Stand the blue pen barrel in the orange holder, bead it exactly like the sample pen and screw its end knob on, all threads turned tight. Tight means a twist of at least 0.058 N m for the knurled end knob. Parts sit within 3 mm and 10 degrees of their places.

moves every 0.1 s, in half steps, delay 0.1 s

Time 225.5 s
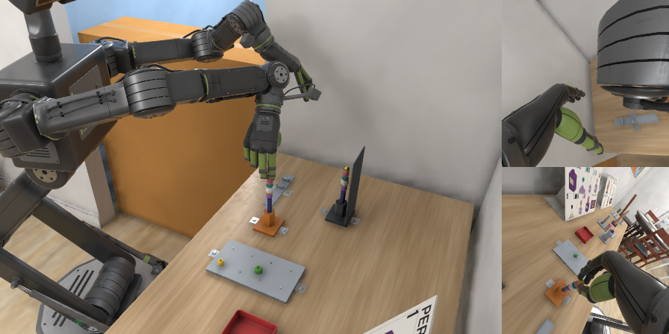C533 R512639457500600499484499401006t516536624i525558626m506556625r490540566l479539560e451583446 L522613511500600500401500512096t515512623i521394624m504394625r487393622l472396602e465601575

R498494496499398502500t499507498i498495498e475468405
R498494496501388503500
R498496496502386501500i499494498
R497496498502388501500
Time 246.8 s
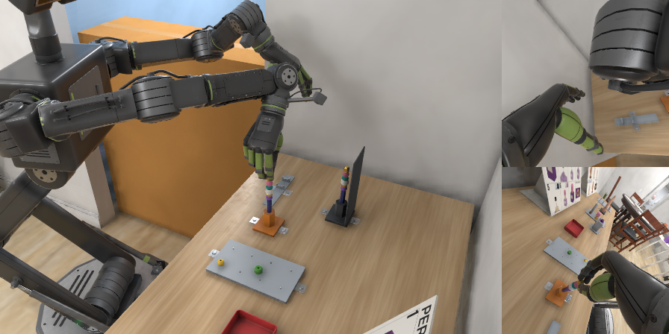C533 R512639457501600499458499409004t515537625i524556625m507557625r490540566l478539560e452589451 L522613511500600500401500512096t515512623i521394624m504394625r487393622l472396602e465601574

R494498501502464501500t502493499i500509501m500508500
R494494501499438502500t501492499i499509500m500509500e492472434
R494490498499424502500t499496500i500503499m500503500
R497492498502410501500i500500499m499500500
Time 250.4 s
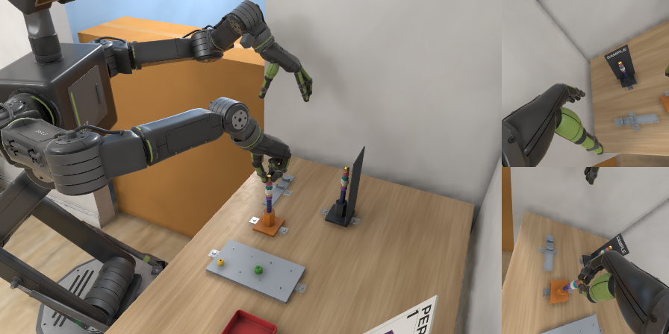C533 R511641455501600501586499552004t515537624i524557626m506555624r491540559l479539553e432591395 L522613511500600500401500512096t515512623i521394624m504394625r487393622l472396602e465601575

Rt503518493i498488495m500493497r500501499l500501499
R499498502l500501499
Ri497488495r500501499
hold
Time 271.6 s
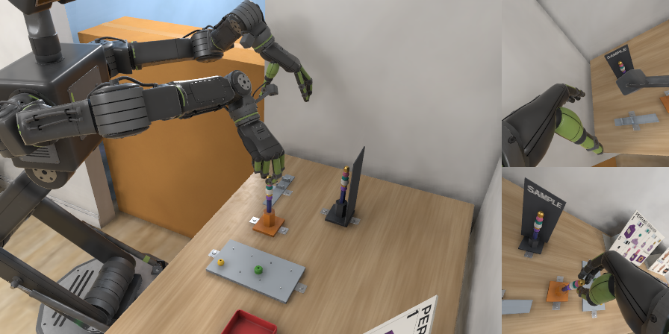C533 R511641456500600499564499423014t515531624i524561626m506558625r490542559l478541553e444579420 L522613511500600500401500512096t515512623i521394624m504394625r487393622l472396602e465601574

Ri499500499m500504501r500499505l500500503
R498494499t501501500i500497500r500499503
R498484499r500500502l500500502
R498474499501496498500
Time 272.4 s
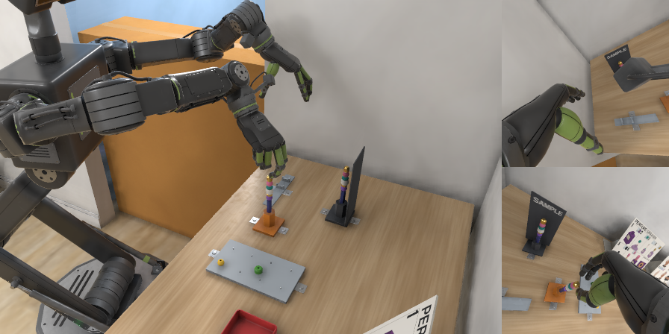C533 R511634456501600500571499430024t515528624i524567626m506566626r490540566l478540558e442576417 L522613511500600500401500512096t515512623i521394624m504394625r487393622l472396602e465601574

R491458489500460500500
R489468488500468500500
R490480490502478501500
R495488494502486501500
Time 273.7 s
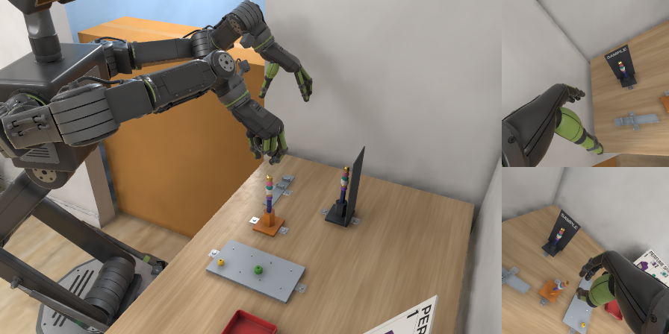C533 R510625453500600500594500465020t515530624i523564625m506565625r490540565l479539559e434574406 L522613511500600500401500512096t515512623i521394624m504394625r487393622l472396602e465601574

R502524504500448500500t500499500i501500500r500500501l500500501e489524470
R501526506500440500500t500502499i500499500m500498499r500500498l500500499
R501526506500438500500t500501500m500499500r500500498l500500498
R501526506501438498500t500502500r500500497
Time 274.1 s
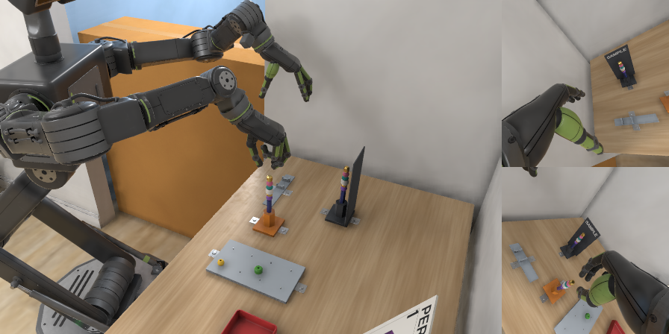C533 R510631454500600500600500505017t515531623i524563625m506563624r490540565l479539559e432579400 L522613511500600500401500512096t515512623i521394624m504394625r487393622l472396602e465601574

R502526504501442498500r500500497l500501498
R502524504500446500500t500497501i500502501m500501501r500500503l500500502
R501520506500460500500t500501500i501500500m500499500r500500502l500500502
R499520504501474498500t500498501i500500501m500501501
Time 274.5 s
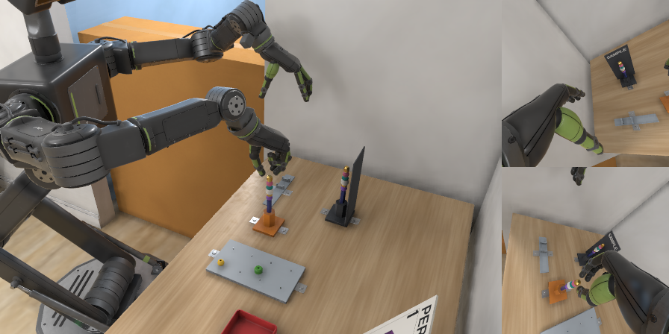C533 R511636455500600500589500545017t515531624i523563625m506563625r490540564l478539558e432588396 L522613511500600500401500512096t515512623i521394624m504394625r487393622l472396602e465601574

R498518503r500500501l500500501
R497518501m500501500
R497510501498500499500
hold
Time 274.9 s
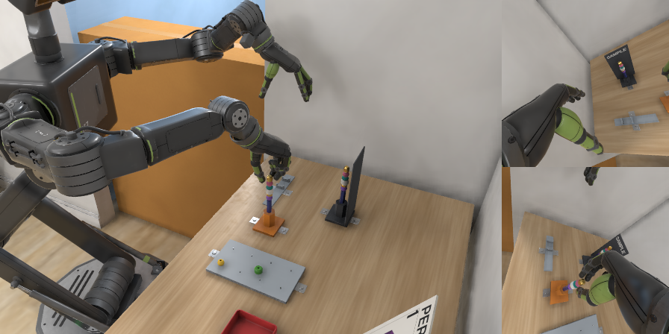C533 R511641455501600500586499551018t515530625i523563626m506564625r490540565l478539559e432591395 L522613511500600500401500512096t515512623i521394624m504394625r487393622l472396602e465601574

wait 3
Rt500506499i500493499m500495500
hold
Rt500506500
Ri500495500m500495500
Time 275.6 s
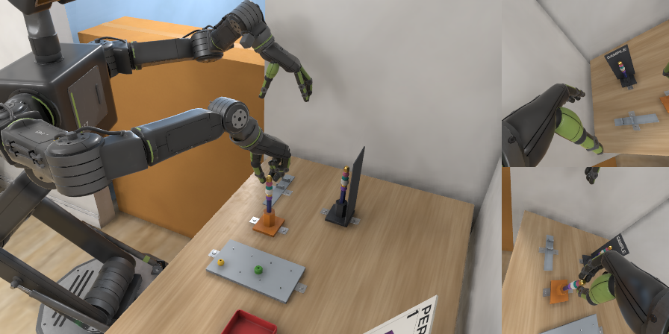C533 R511641455501600500586499551010t515534624i523558625m506560625r490540566l478539559e432591395 L522613511500600500401500512096t515512623i521394624m504394625r487393622l472396602e465601574

Rt500498500i500501500m500495500
Rt500501500i500499500m501500500
Rt501511496i499497498m500498498r500500499l501500499
Rt502519494i499492497m500495497r500500497l501500497
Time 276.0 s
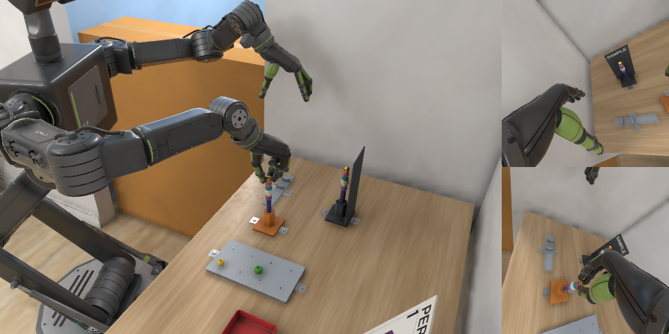C533 R511641455501600500586499551009t515533625i524557625m506557626r490540566l478539559e432591395 L522613511500600500401500512096t515512623i521394624m504394625r487393622l472396602e465601574

Rt501515495i499493498
Rt501515495i498492497m499493496r500500497
Rm499492496r500500497l501500498
Rt502515495i498492497l501501498
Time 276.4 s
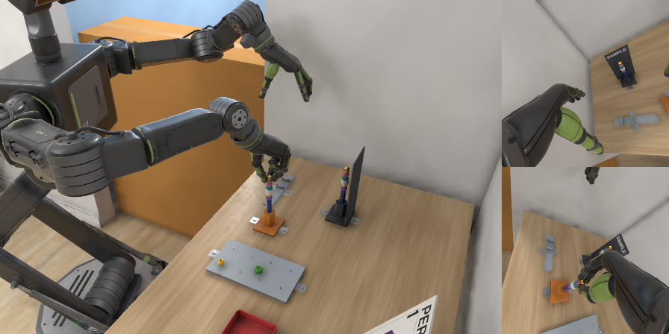C533 R511641455501600500586499551005t515537624i524556625m506558625r490540563l479539557e432591395 L522613511500600500401500512096t515512623i521394624m504394625r487393622l472396602e465601574

Rt502516494r500500497l500501498
Rt502517494i499492497r500500497l500500498
Ri498491497l500500498
Rm500492497r499501498l500500498
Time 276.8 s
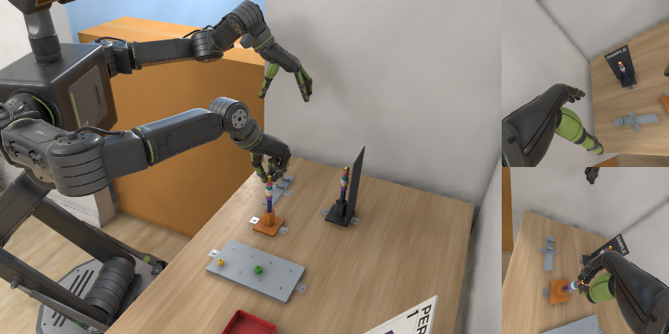C533 R511641455501600500586499551004t515537624i524556625m506557625r491540559l479540554e432591395 L522613511500600500401500512096t515512623i521394624m504394625r487393622l472396602e465601574

Rm500491496l500501498
R499498502500518500500t502518493i498491496
R499498502500550500500i498490496r500501499l500501499
R499498504500574500500t502519493m499490495l500501499
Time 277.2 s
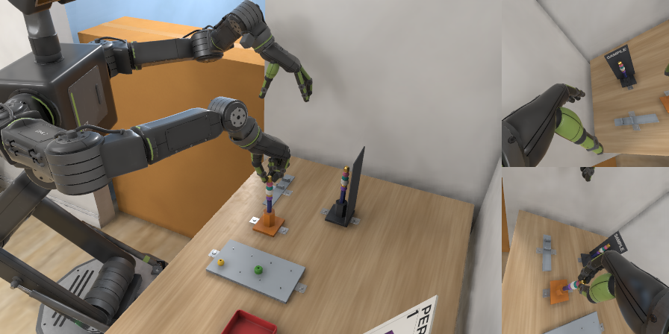C533 R511641455501600500590499543004t515537624i523555625m506558625r490541557l479541552e432591395 L522613511500600500401500512096t515512623i521394624m504394625r487393622l472396602e465601574

R499498504500588500500t503520492r500501499
R499498502500596500500t504521492i498490496m499489495r500501499
R499498502500600500500t506520492r500502499
R499498504500600500500t507518493i498492497
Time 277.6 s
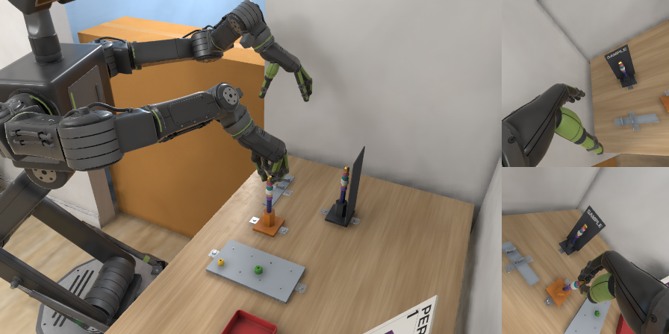C533 R512641456500600500598500478003t512538624i524554625m506558625r490542556l478542551e436584402 L522613511500600500401500512096t515512623i521394624m504394625r487393622l472396602e465601574

R499498504500600500500t507515495i498495498m500490496
R498498503501600498500t507516494i498494498m500490495
R496500502498600499500t508517493m500489494
R495500504498598499500t508518493i499493497m499488494
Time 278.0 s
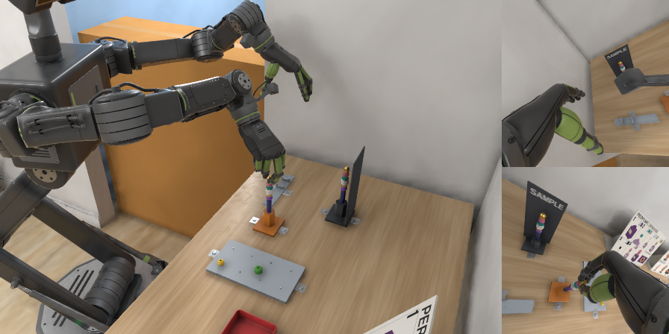C533 R512641457501600501557500418004t512538624i523554625m506559625r490543556l478542551e445582419 L522613511500600500401500512096t515512623i521394624m504394625r487393622l472396602e465601574

R495500504498598499500t509519493i498492497m499487494
R494502501498596499500t509520492i498492496m499486493e522524595
R494500501501586498500i498493497m499485493
R496500499501576498500e512526588
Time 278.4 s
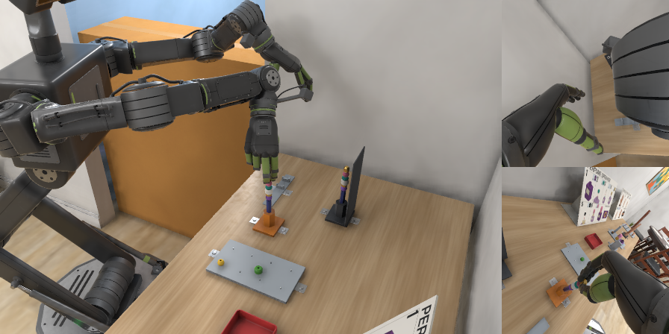C533 R512641457501600499490499401002t514539623i523551624m507560626r490543556l478542551e451586438 L522613511500600500401500512096t515512623i521394624m504394625r487393622l472396602e465601574

R496500499502560501500i499496499m498483492e503522584
R494498501501532498500t499516494i499499500
R493498503501508498500t497517493i499495498m499489495
Ri498491496
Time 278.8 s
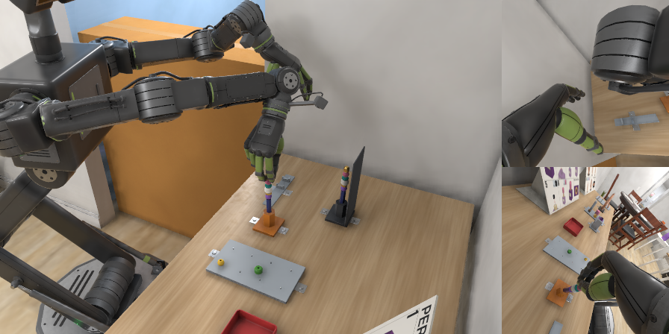C533 R512642456501600498455499411000t521545622i523553625m506553623r490543556l478542551e452590452 L522613511500600500401500512096t515512623i521394624m504394625r487393622l472396602e465600575

Rm500493497
hold
R497496505
R497490505t497514494
R495484504m499492496
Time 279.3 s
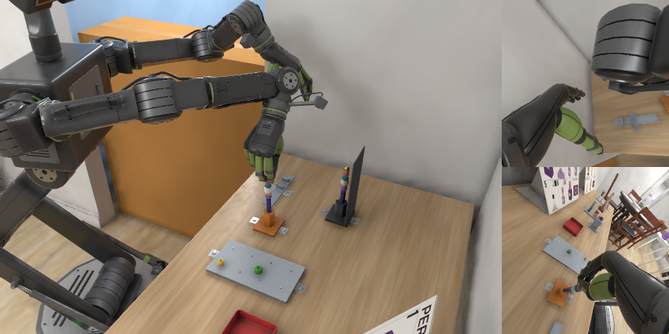C533 R512641456501600499455499411000t521545622i524554625m507554624r490543556l478542551e452590453 L522613511500600500401500512096t515512623i521394624m504394625r487393622l472396602e465601575

R495476504e497486512
R495478504e499488516
R497486505t498511495i498489496m499496498e498494513
hold
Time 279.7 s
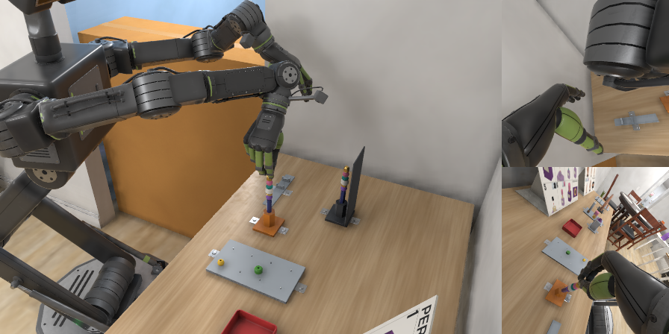C533 R512638457501600499456499410000t518547622i524555625m506549622r490543556l478542551e451587454 L522613511500600500401500512096t515512623i521394624m504394625r487393622l472396602e465601575

Rt499512494i498488496m500498499
Rt500514494m500497499
hold
Rt500514494m500497499
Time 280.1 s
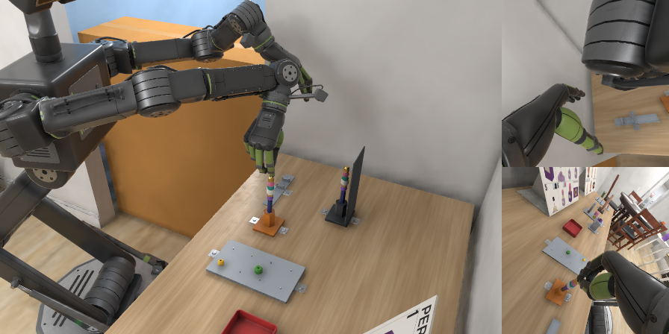C533 R512638457501600499456499410000t518547621i525554626m506548622r490543556l478542551e451587455 L522613511500600500401500512096t515512623i521394624m504394625r487393622l472396602e465601575

R496492499t500511495i496490496m500498499r500500501l500500501
R496484499t499500499i498497498m500505501r499500503l500500503
R497474498500496500500t497486502i499507500m500513503r500499506l501498507
R497464498500488500500t497482502i501511500m500515503r500498506l500498504
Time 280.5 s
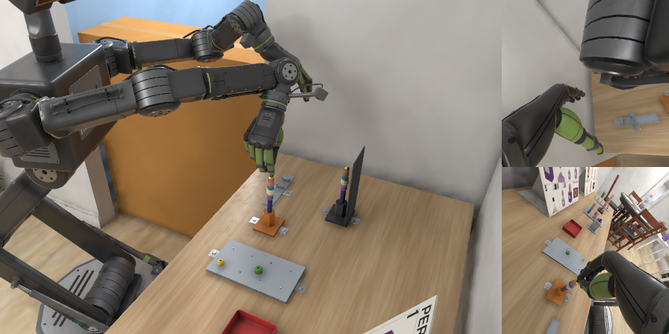C533 R512636457501600499456499410000t517547622i524554626m506549622r490543557l478542552e451586455 L522613511500600500401500512096t515512623i521394624m504394625r487393622l472396602e465601575

R494458498500474500500i500509500l500499503
R491456499500462500500t499492501r500499502l500500502
R487462498500456500500t500498501i499500500r500500502
R481474499500460500500r500500502
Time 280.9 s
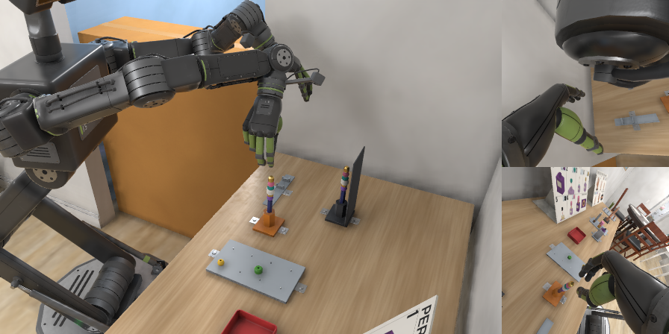C533 R511628457501600499473499404019t514530624i524564625m506563625r490541563l478540557e449578450 L522613511500600500401500512096t515512623i521394624m504394625r487393622l472396602e465601575

R480486498500470500500r500500502l500500501
R483494500501480503500
R490496500501488503500r500499501
R494498501500496500500r500499501
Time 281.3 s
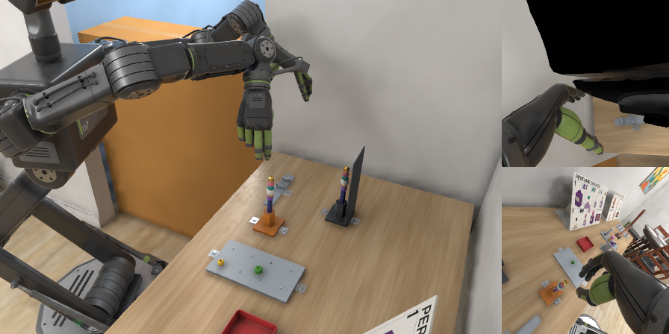C533 R508625458501600499496499400019t515530625i524563625m506564625r490541565l478540558e445570442 L522613511500600500401500512096t515512623i521394624m504394625r487393622l472396602e465601575

Rl501499501
hold
hold
R497498498
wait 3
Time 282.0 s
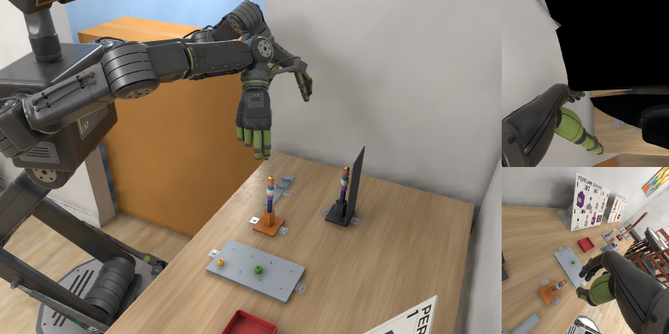C533 R508625458501600499498499400019t515530625i524563625m506564625r490540566l479539560e445569441 L522613511500600500401500512096t515512623i521394624m504394625r487393622l472396602e465601574

hold
hold
R498496499
hold
R498498499
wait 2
R498502499500494500500
R499508497500488500500
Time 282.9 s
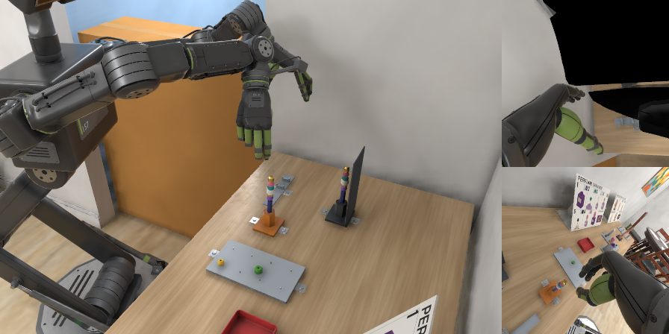C533 R508624458501600499498499400019t515530625i524563625m506564625r490540566l479539560e445569441 L522613511500600500401500512096t515512623i521394624m504394625r487393622l472396602e465601574

R502516497500478500500
R505522496500468500500
R508530496502456501500
R511536495502450501500
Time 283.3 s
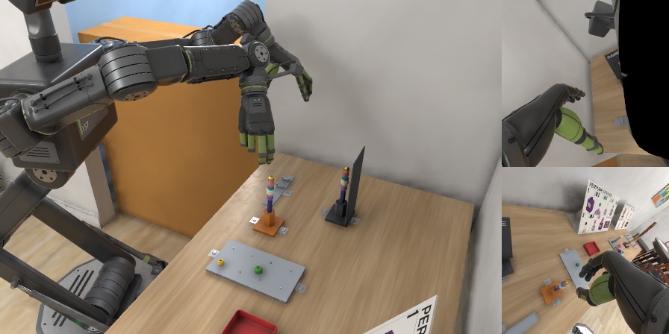C533 R509628457501600499514499401019t515530625i524563625m506564625r490540566l479539560e445569437 L522613511500600500401500512096t515512623i521394624m504394625r487393622l472396602e465601575

R509534497500452500500
R507528497500460500500
R504520498500472500500
R501512498500484500500
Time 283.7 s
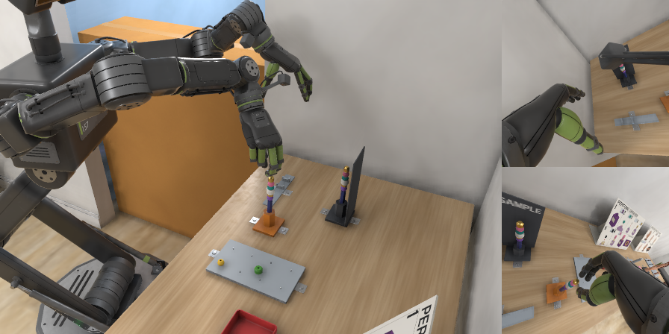C533 R511635457500600500547500412019t515530625i524563625m506564625r490540566l479539560e443571429 L522613511500600500401500512096t515512623i521394624m504394625r487393622l472396602e465601575

hold
hold
hold
R502500497502456501500
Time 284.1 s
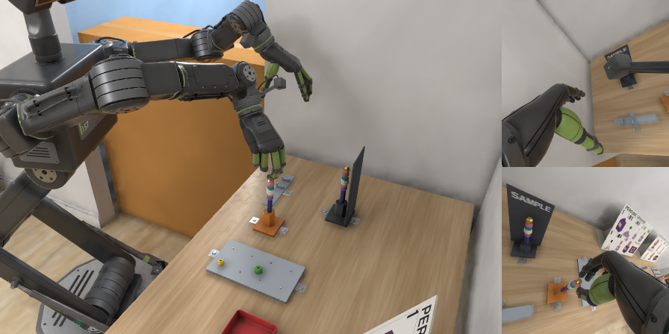C533 R512637457500600500553500415019t515530625i524563625m506564625r490540566l479539560e443571428 L522613511500600500401500512096t515512623i521394624m504394625r487393622l472396602e465601574

R506504492502414501500
R501504488500396500500
R497506491501396498500
R498506496501398498500
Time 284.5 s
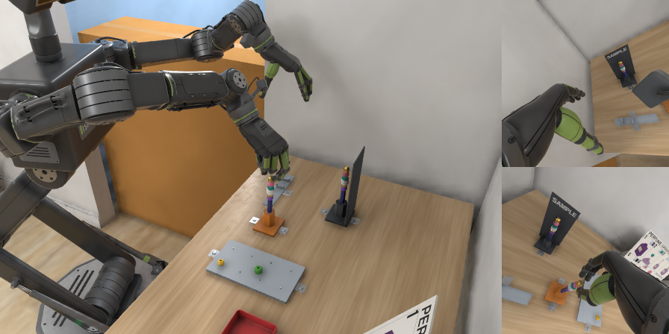C533 R513638455499600500587501451019t515530625i524563625m506564625r490540566l479539560e438572415 L522613511500600500401500512096t515512623i521394624m504394625r487393622l472396602e465601575

R497506501500402500500
R497506501500410500500
R498504499501416498500
R498504499501428498500
